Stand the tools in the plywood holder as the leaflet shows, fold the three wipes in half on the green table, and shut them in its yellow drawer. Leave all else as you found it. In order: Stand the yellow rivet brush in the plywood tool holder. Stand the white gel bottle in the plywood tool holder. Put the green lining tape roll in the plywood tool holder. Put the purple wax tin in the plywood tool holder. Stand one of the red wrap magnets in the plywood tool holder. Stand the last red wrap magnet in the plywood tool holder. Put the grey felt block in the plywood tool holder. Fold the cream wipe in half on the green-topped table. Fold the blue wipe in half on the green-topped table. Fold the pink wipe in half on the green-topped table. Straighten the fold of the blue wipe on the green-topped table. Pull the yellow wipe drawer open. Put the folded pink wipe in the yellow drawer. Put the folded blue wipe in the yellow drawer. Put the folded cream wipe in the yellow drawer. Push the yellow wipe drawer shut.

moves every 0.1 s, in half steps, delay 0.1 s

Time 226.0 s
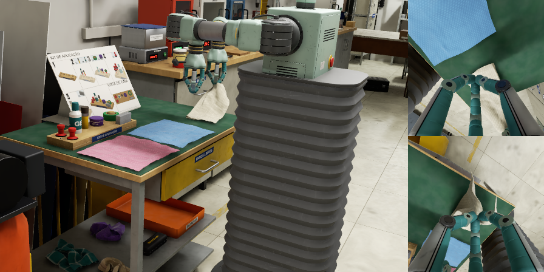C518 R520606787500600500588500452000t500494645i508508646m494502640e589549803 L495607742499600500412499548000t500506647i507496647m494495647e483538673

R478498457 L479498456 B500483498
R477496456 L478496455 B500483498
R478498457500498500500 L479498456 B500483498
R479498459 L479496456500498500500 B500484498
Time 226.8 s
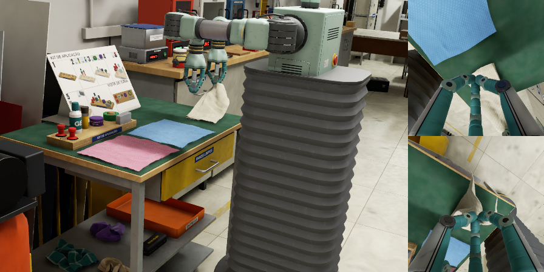C518 R519607787500600500588500452000t500494645i508508646m494502640e585550812 L496607742499600500412499548000t500506647i507496647m494495647e481538674

R487496470 L486496469 B500489499
R488496472 L488496472 B500490499
R490498478 L490498475500498500500 B500492499
R491498480 L493498481 B500494499
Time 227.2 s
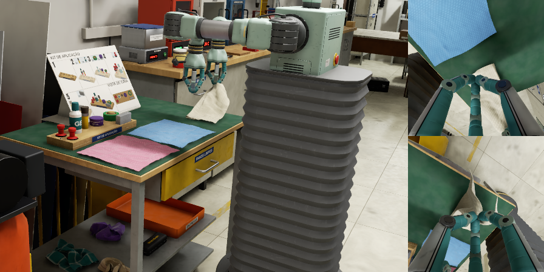C518 R519607787500600500588500452000t500494645i508508646m494502640e584551815 L495607742499600500412499548000t500506646i507496646m493495646e481537673

R493496483 L493498483 B500495499
R495496487
L499496491 B500498500
hold
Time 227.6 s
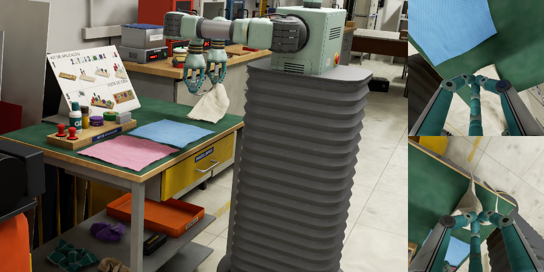C518 R519607786500600499588500452000t500494645i508508646m494502640e583551816 L495607742499600500412499547000t500506646i507496646m493495646e481537673

hold
R501498497500498500500
L501498497
hold
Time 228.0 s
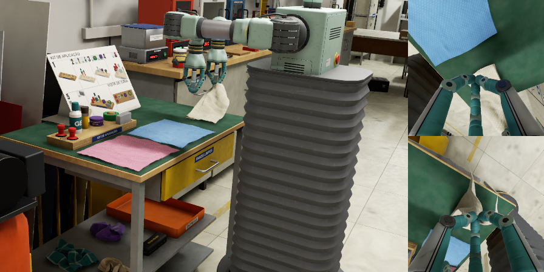C518 R519607786500600499588500452000t500494645i508508646m494502640e583551816 L495607742499600500412499547000t500506646i507496646m493495646e481537673

hold
Lt500501499i502499500m499499500
Lt500507499m497499500
Lt500506499i501499500
Lt500513503
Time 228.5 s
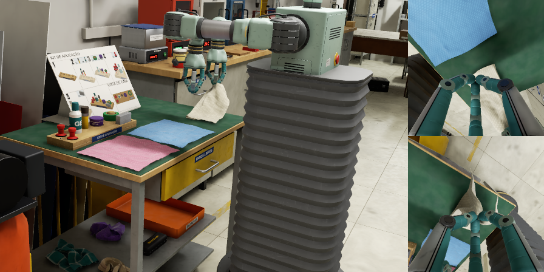C518 R519607786500600499588500453000t500494645i508508646m494502640e583551816 L495607742499600500412499547004t500510645i509495646m492494646e481537673

Lt500515504
Lt500515504
Lt500514503m501501500
Lt500513502
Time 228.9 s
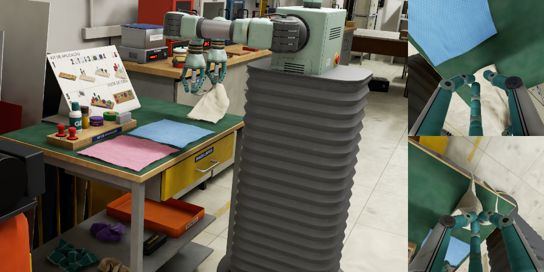C518 R519607786500600499588500453000t500494645i508508646m494502640e583551816 L495607742499600500412499547016t500526649i509495646m491494646e481537673

Lt500513501
Lt500512500
Lt500511499
Lt500511499
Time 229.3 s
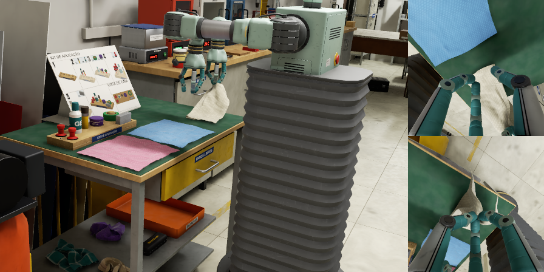C518 R519607786500600499588500453000t500494645i508508646m494502640e583551816 L495607742499600500412499547026t500544651i509495646m492495646e481537673

Lt500512499
Lt500512498
R502498499 L503498498t500511498
R502500499 L509502499t500511497
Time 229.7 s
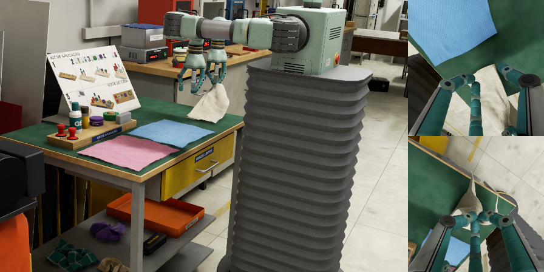C518 R519607786500600499588500453000t500494645i508508646m494502640e583551816 L495607742499600500412499547035t500556649i509495646m492495646e481537673

R504504500 L514508501t500509498
R505508501 L521516504
R507510505 L527522507
R508514507 L536526510
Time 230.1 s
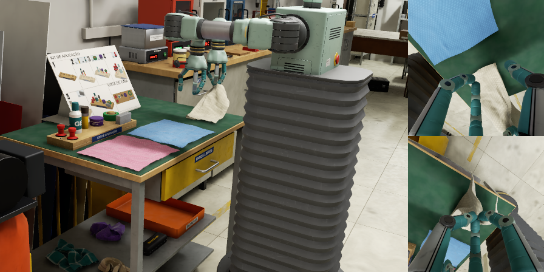C518 R520608787500600499588500453000t500494645i508508646m494502640e584552816 L497609742499600500412499547041t500566647i509495646m492495646e481538674

R509516508 L541530511
R509518508 L546534512
R509520508 L547538514
R509522508 L549540513
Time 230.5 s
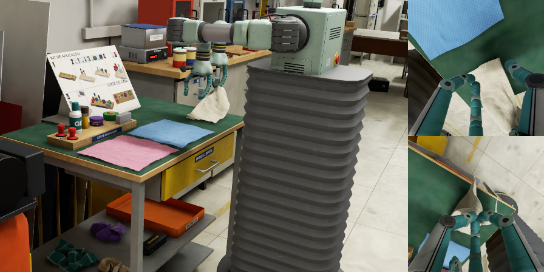C518 R521611789500600499588500453000t500494645i508508646m494502640e585553816 L504614745499600500412499547041t500567647i509495646m492495646e483542678

R510522510 L549540513
R510520510 L547538514
R510520510 L547540514
R509520508 L542544513
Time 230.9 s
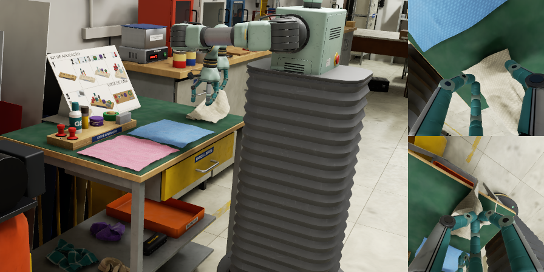C518 R523616791500600499588500453000t500494645i508508646m494502640e588556817 L513622748499600500412499547041t500567647i509495646m492495646e487549684

R509520508 L536548510
R509520508 L526550506
R508518507 L518548503
R508514507 L512542500
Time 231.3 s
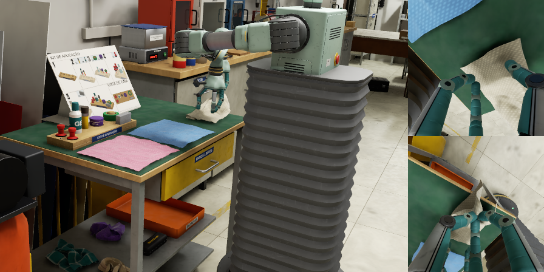C518 R524620793500600499588500453000t500494645i508508646m494502640e590558817 L518631750499600500412499547041t500567647i509495646m492495646e491555687

R507510505 L505536497
R505506504 L502526496
R503504501 L501518497
hold
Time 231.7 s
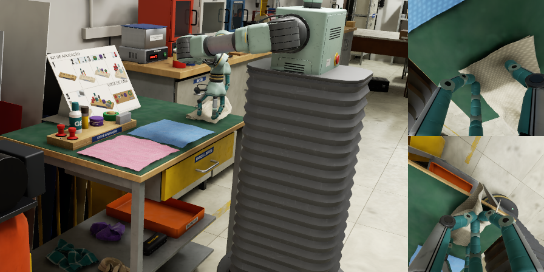C518 R525621794500600499588500453000t500494645i508508646m494502640e591558817 L518636750499600500412499547041t500567647i509495646m492495646e492558687

hold
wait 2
L501500497
L501506497
L501512497
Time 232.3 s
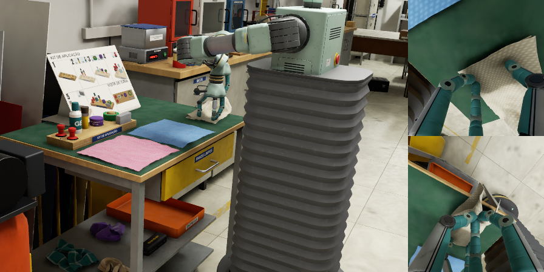C518 R525622794500600499588500453000t500494645i508508646m494502640e591559817 L518637750499600500412499547041t500567647i509495646m492495646e492559687

L502514496
L501512497
L501510497
hold
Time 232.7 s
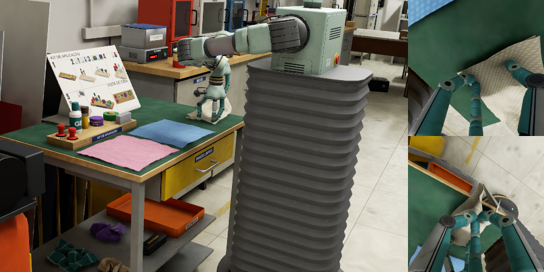C518 R525622794500600499588500453000t500494645i508508646m494502640e591559817 L518639750499600500412499547041t500567647i509495646m492495646e492560687

R502498499 L501508497
L499506498
L499504498
hold
hold
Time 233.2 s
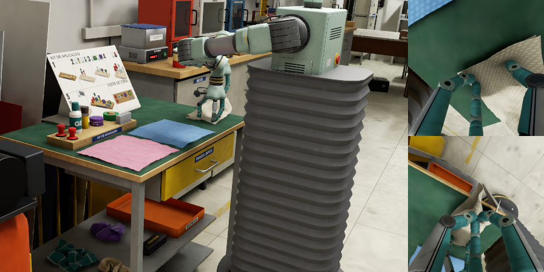C518 R525622794500600499588500453000t500494645i508508646m494502640e591559817 L519639750500600500412500547041t500567647i509495646m492495646e493561687

Lt500488500i501499501m503502501
hold
Lt500489500m504502501
L500504496500500500500t500493500i500499500m499499500
Lt500495500
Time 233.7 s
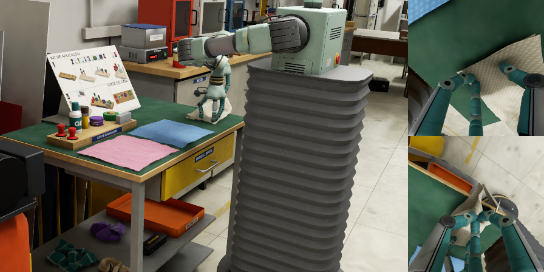C518 R525622794500600499588500453000t500494645i508508646m494502640e591559817 L519638750500600500412500547033t500555647i510495647m494496647e493560687

Lt500495500
Lt500495500
L500504496t500495500
Lt500495500
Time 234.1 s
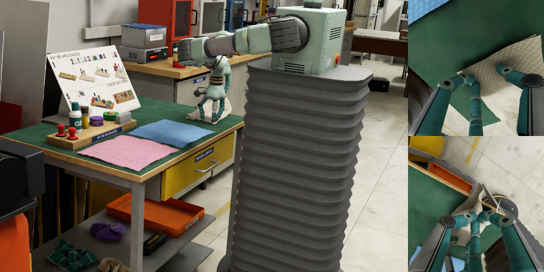C518 R525622794500600499588500453000t500494645i508508646m494502640e591559817 L519639750500600500412500547030t500550647i509495646m493496646e492561687

Lt500495500
Lt500495500
Lt500495500
Lt500495500
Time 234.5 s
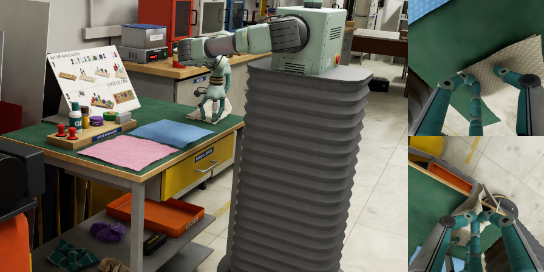C518 R525622794500600499588500453000t500494645i508508646m494502640e591559817 L519639750500600500412500547026t500544647i509495646m493496646e492561687

Lt500495500
L500506496t500494500
L500504496
Lt500494500
Lt500493498i494504497m506504497
Lt500486496i486508492m514509491
Lt500481494i480512487m520512486
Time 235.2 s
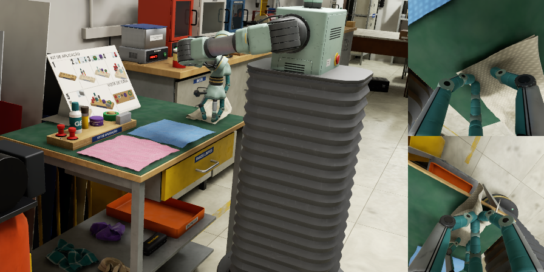C518 R525622794500600499588500453000t500494645i508508646m494502640e591559817 L518639750499600501412499547019t500538647i508495645m494496645e492560687

hold
L502502496t500490497i482507489m519507489
Lt500495499i481506489m520506489
L499502498i480505489
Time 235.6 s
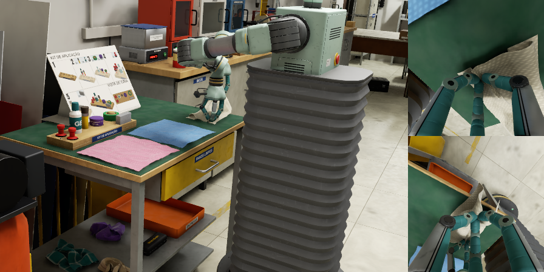C518 R525622794500600499588500453000t500494645i508508646m494502640e591559817 L519639750500600500412500547006t500521642i507503643m496505643e493561687

Lt500496499m520505488
Lt500495499i478505488m521505488
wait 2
L499506498t500494498i477506487m522506487
hold
Lt500493497m523506486
R500500496 L497504499i476506486m523506486
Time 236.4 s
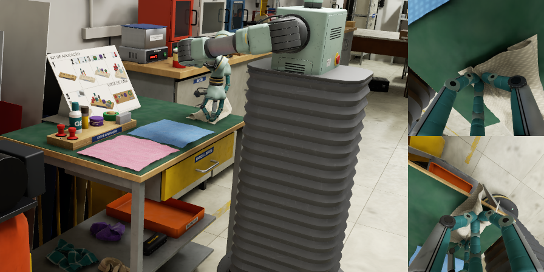C518 R525622794500600500588500453000t500494645i508508646m494502640e591559817 L519639750500600500412500547007t500521644i506504645m497505645e493561687

R499500494 L496500498
R499502491 L498496497t500492497
R500504488 L498490497
R500506484 L500482493i475507485
R498506480 L502476487t500492496i475507484m524507484
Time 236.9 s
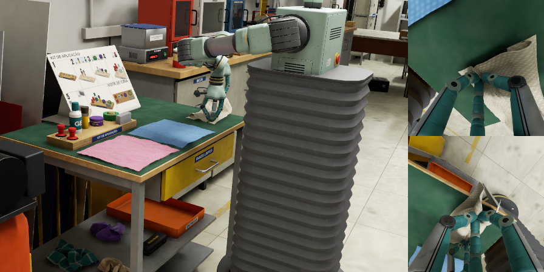C518 R525622793500600499588500453000t500494645i508508646m494502640e591559817 L519638750500600500412500547006t500521644i506504646m496505646e492560687

R499508478 L509476479
R500510477 L509482472t500491497i475507484
R500512477 L511490466
R501512478 L511494466
